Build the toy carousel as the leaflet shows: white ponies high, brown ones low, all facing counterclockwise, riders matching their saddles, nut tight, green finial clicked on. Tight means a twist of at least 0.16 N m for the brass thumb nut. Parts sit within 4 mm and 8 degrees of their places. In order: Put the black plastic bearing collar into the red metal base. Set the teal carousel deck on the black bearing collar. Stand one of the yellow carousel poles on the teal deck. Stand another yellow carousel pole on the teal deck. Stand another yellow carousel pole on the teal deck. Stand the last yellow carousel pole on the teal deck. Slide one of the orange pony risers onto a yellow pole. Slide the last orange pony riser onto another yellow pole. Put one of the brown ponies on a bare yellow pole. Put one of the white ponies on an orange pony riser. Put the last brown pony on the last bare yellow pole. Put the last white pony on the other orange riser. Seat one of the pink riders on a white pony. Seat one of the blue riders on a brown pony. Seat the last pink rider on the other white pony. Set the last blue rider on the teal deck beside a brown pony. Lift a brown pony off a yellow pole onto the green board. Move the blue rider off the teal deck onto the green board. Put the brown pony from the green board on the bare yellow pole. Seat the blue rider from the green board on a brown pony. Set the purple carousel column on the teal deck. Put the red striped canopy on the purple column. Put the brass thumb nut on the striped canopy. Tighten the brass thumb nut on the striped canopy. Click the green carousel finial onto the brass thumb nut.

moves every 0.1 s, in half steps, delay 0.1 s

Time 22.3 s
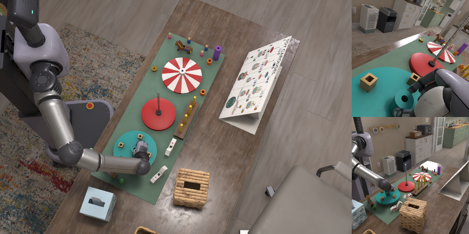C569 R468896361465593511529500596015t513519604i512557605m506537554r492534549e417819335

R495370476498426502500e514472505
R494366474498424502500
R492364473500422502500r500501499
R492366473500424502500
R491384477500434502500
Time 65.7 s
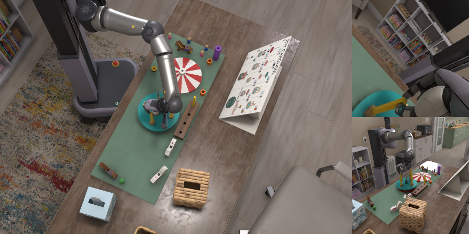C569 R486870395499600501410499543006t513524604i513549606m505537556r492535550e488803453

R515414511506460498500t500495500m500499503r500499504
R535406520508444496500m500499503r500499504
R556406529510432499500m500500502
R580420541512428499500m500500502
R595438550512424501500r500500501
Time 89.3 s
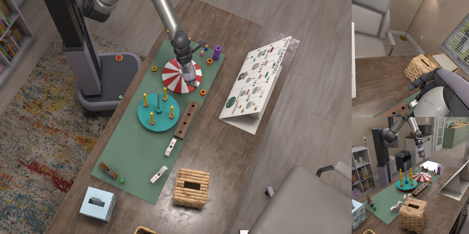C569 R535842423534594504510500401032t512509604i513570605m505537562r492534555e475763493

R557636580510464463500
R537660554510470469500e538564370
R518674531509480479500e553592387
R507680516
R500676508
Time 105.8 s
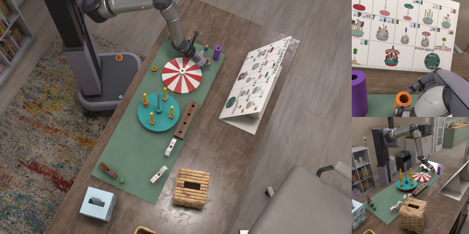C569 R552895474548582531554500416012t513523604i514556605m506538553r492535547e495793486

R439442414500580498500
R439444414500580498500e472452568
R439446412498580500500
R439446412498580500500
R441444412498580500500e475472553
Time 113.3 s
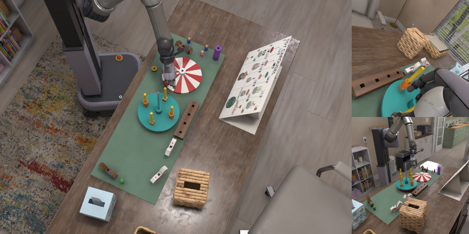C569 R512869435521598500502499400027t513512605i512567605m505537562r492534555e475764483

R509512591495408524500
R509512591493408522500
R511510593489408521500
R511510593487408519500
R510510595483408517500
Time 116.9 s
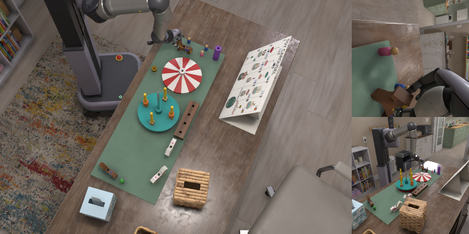C569 R518899504547587484532500595014t513521605i513557605m505537562r492534555e492789478

Rt500505500i500495500
Rt500502500i500495500
Rt500505499i500495499
Rt500510497i501490497m500500498r500500498
Rt501515495i502487495m501500497
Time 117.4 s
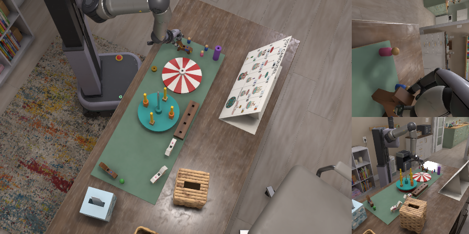C569 R518900504547587484532500595009t513524605i513553606m505537562r492534555e492789479

R500498500r500500497
R498474496t501516495i502485495m500500497
R495446486m500500497r500500498
R485420457500502498500i503485495r500500498
R472408424500504498500
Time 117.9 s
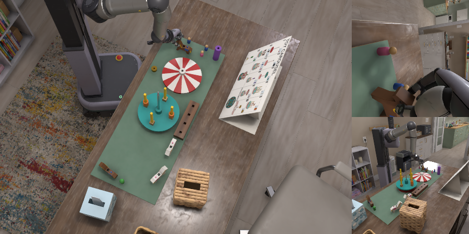C569 R518897503547587484532500595007t513526604i513553605m505537558r492534552e491786478

R462406390498506498500m500500497r500500498
R456408369498506496500
R452412357498506496500r500500498
R449418353498508496500m500501498r500501498e363422438
R447422351498508498500e400428500
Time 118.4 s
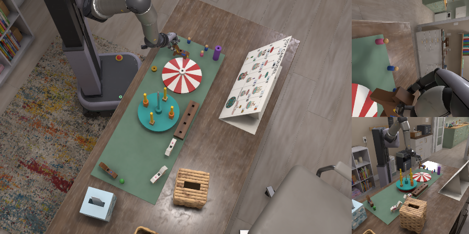C569 R512878482549585482535500594007t512526604i514553606m506537555r492534549e472768462

R447422349498508498500e451438557
R449420347498508498500e499458588
R451420349498508498500t503515496r500501499e517478577
R453426351498506498500e512490539
R454438357498506498500e512504507
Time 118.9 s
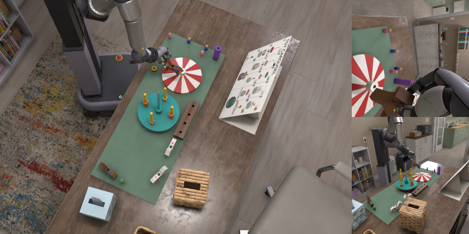C569 R502863453550584479540499592007t512526604i514553606m506538553r492535548e463759467

R461470378498506498500e519520481
R467502406e522528467
R481518445
hold
hold
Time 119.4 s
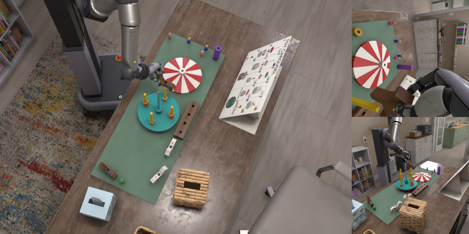C569 R495857430550583477543499590007t513526605i514553606m506538553r492536547e466763463

R498502500
R498502502498500500500
hold
R500502502
hold
hold
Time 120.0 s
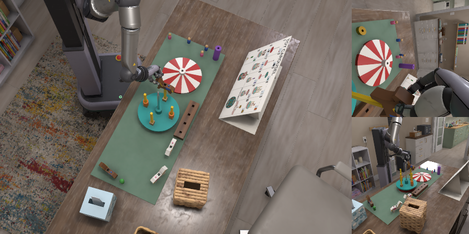C569 R494858429550583476543500590007t513526605i514553606m506538553r492536547e467763462

hold
R502500504
hold
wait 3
R500504500500502498500
R500506498502504496500
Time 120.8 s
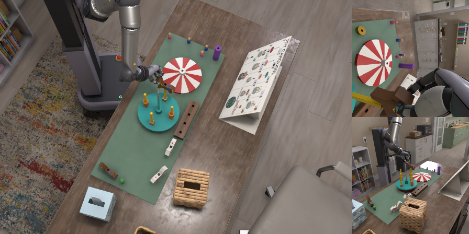C569 R495858429550583476543500590007t513526605i514553606m506538553r492536547e467763462

R500508498504506496500
R500510500
R500510500
R500512502
R500512502
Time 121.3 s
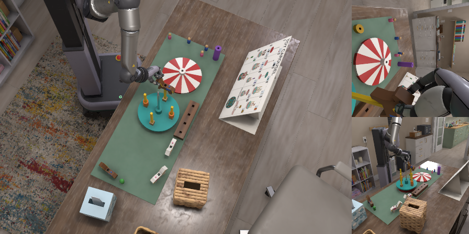C569 R495859428551583476545497589007t513526605i514553606m506538553r492536547e466764460

R500512502
R500512502
R500512502
Rt503515495
R500506502
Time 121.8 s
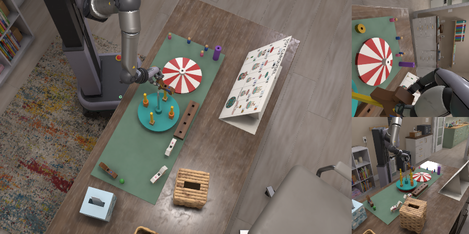C569 R495861428551583476545497589007t513526605i514553606m506538553r492536547e467765459

hold
hold
hold
R500512502496496500500
R498524504492490502500
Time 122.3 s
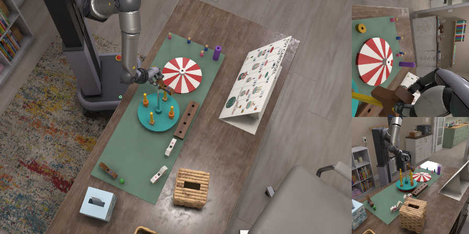C569 R495861428551583476545498589007t515526605i514553606m506538553r492536547e467765459

R498536504492490502500
R500546502
R500556502
R500564502
R498568502
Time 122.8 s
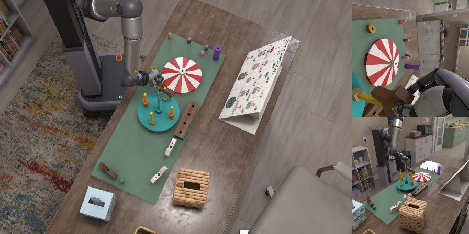C569 R495869428552582476541501591007t515526605i514553606m506538553r492536547e468769455

R500568502
R500564502t500515495
R500558502
R498550502
R498542502
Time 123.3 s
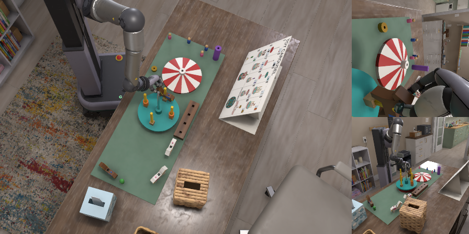C569 R495881428552582476541501591007t515526605i514553606m506538553r492536547e470778448

R498534502e495514484
R500524502
R500516502
hold
hold
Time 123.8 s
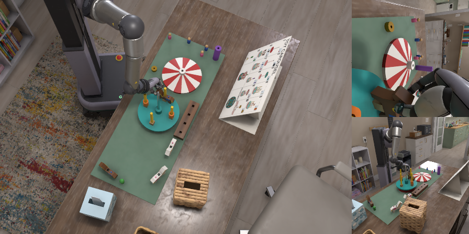C569 R495887428552582476541501591007t515526605i514553606m506538553r492536547e470782444

hold
hold
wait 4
Rt500508498i500492498
Rt501500500i500499500
R500498502t500498500i500501500
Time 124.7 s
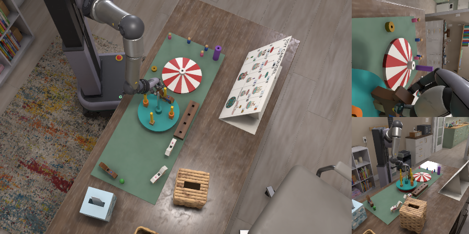C569 R495887428552582476541501591008t514525605i514553606m506538553r492536547e469782443

R500494502t500497500i501503500
R498474502t500497500i501504500
R498448502t499493500i500508500m500499502r500499502
R500412502t499489500i499511500m500500505r500499504
R500382502m500500505r500499504
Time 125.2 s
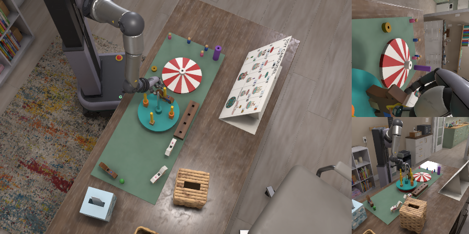C569 R495882428552582476541501591017t514519605i514560606m506537554r492535548e470780445

R500358502t499494499i499505499m500500505r500499505
R500344502m500499504r500499504e472404605
R500342502m500499504r500499504e464414606
R500348502
R498366502
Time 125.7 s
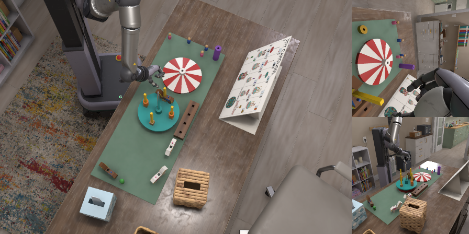C569 R495854428552582476541501591027t513512604i513567605m506536561r492534555e467763462

R498388502e482462575
R500426502e493480552
hold
hold
hold
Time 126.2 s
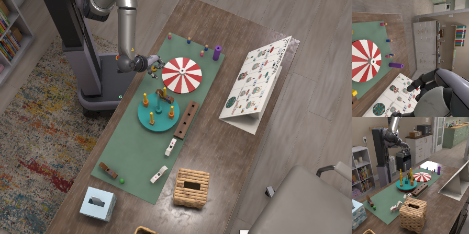C569 R495836428552582476541501591027t513512604i513567605m506536562r492534555e463756475

R500500502
hold
B499499500
B495492500
B488479500
B481465500
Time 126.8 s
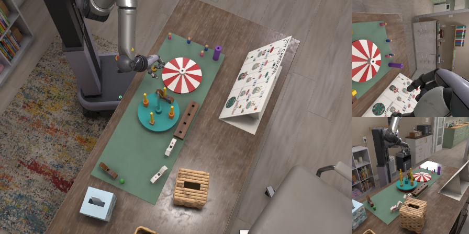C569 R494836428551582476541502591027t513512604i513567605m506536562r492534555e463756475

B477457500
B476457500
B480465501
B488479501
R503498514
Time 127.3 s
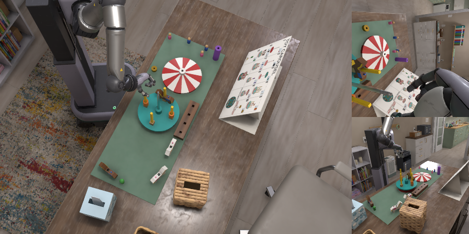C569 R485837406552582476541501591027t513512604i513567605m506536562r492534555e454756455

hold
hold
hold
hold
hold
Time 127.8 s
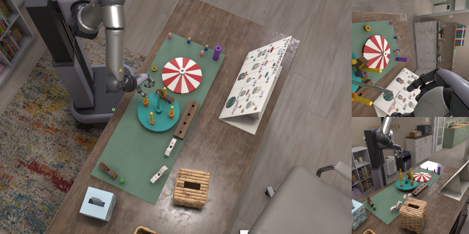C569 R485836406552582476541501591027t513512604i513567605m506536562r492534555e453756453

hold
hold
R505512488500514500500
R508524470500530500500
R513540451502550502500
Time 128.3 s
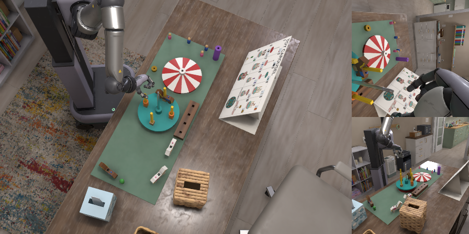C569 R485836405551582475542501591027t513512604i513567605m506536562r492534555e453756453

R518550437502566502500
R523560423502574502500
R525566413502580502500
R528572403502580502500
R528574399502582500500
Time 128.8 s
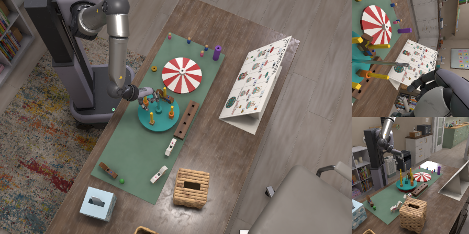C569 R488846392537583458574501567027t513512604i513567605m506536562r492534555e458761448

R528576397502582500500
R528576397502582500500
R530576396502582500500
R530576396502582500500
R530576396502582498500
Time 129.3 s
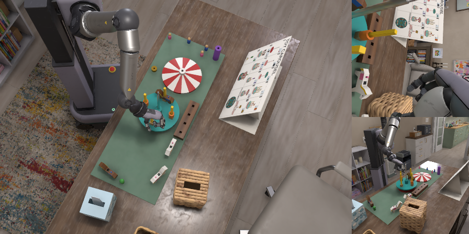C569 R493860372509585448598501519027t513512604i513567605m506536562r492534555e466772441

R530576396502580498500
R530578398502580498500
R528580399500580498500
R525578409500582498500
R523578421500578496500
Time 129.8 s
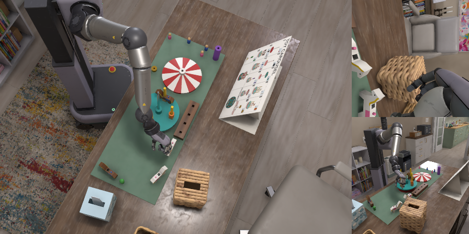C569 R498875351481586452594501465027t513512604i513567605m506536562r492534555e472788432

R518574441500566496500
R510568459500548496500
R505550476500530498500
hold
hold
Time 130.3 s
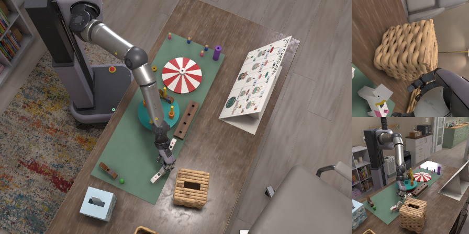C569 R500889339465587465572500430027t513512604i513567605m506536562r492534555e472805423

hold
hold
hold
R498518498498498500500t500505500i500495500
R498534498
R498546498
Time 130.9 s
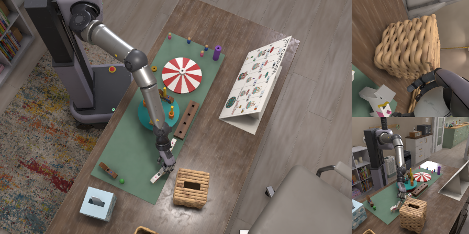C569 R501891339464587465570500428026t513512604i513566605m506536562r492534555e472808423

R498548498t500504500i500496500
R498542500i499496500
R500530502t499503500i499496500
R500518502t500503500i500496500
Rt499503500i500495500
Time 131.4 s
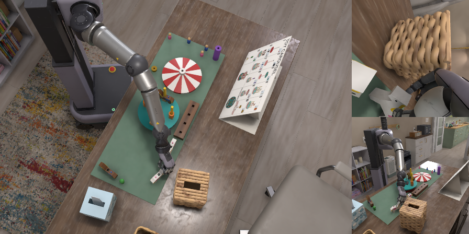C569 R500899338464586464570500429017t513518604i512559605m506536562r492534555e473816422

Rt500503500
Rt500503500i500496500
Rt500503500i500495500
Rt500503500
Rt500504500i500499500
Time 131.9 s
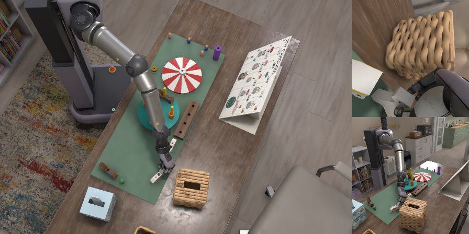C569 R500900338465586464570500429010t513522604i513554605m506536562r492534555e473817422

Rt500504499i501496498
Rt501509498i502490497m500500498r500500498
Rt501513496i502485495m500500497
Rr500500497
Rt501514496m500500497
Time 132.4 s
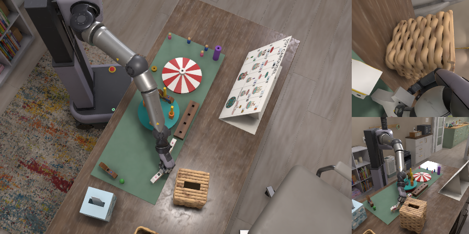C569 R500900338464586464570500429008t513524604i513551605m506537561r492534554e473817422

Rm500500497r500500498
Rr500500498
Rm500500497r500500498
hold
Rm500500497r500500498
R498496502
R498472502
R500440502m500501499r500501498
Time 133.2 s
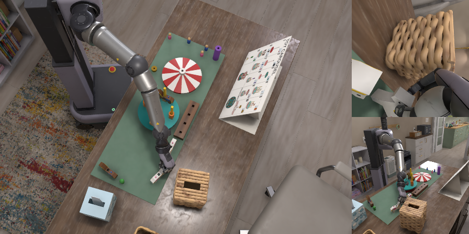C569 R500900338464586464570500429008t513524604i513551605m506537554r492534549e473817422

R500408502500502500500
R500386504500508500500
R498384508500526500500
R495390512500546502500m500500499r500501499
R493402522500566502500
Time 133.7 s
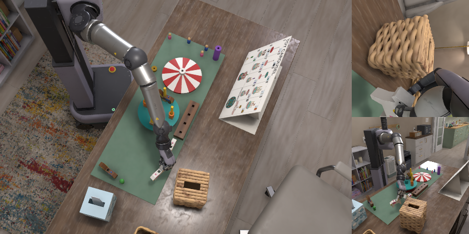C569 R501884339463587466568499426008t513524604i513551605m506538553r492535547e472802423

R490408531498576502500
R487418545498582502500
R483424557500584504500e511482523
R480436567500586502500e509488519
R476446575500586502500
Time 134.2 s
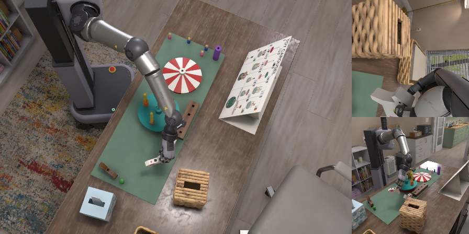C569 R498866345451586486526499403008t513524604i513551605m506538552r492536547e474795429

R471458580500586504500
R469466586500586504500
R469474588502586504500
R467480590502586502500
R465484590502586502500
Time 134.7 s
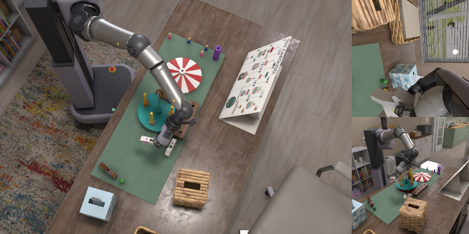C569 R493857361450585516469500405008t513524604i513551605m506538552r492536547e476795432

R465486592502584502500
R465488592502584502500
R463488592502586502500
R463490592504586502500
R461490592504586502500
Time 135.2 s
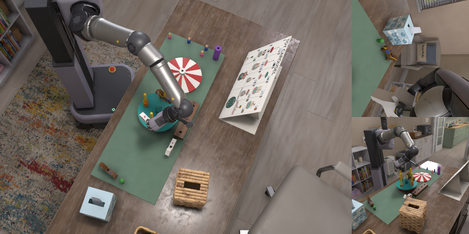C569 R487854379467585541423500436008t513524604i513551605m506538552r492536547e475792433

R460492594504586502500
R460494594504586502500
R463496592502586502500
R463500588502586502500
R465506582502584500500
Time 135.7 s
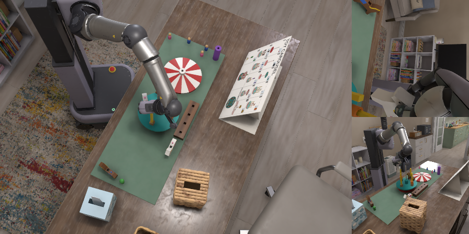C569 R480852397494584554401501488008t513524604i513551605m506538552r492536547e472783435

R468514574504582500500e468454506
R475528559502568500500
R483538543502550500500
R490534525
hold
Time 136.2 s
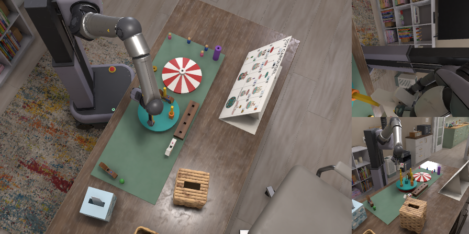C569 R476855410521583552407500538008t513524604i513551605m506538552r492536547e468776437

R498510506
R498504502500502500500
R498502502
hold
hold
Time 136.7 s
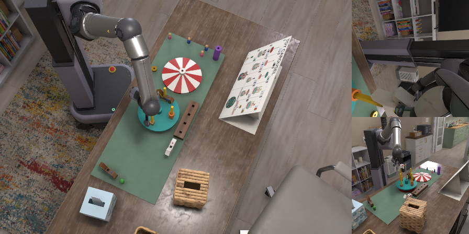C569 R475858411524583550410500543008t513524604i513551605m506538552r492536547e468776436

R498504504496500504500
R498506506492500506500
R498510506492500506500
R500512504
R500514502
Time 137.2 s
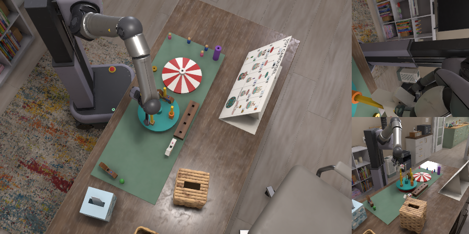C569 R475858412522585548410499543008t513524604i513551605m506538552r492536547e468776438

R500514502
R498514502
R498512502t502514496r500501500
R498510502
R500510502
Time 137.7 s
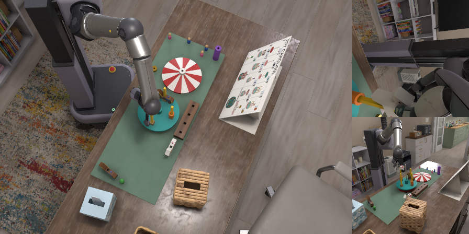C569 R475861412522585547410499543008t513524604i513551605m506538552r492536547e469777437

R500508502
hold
hold
hold
R498510504498498498500
R498520504496496498500
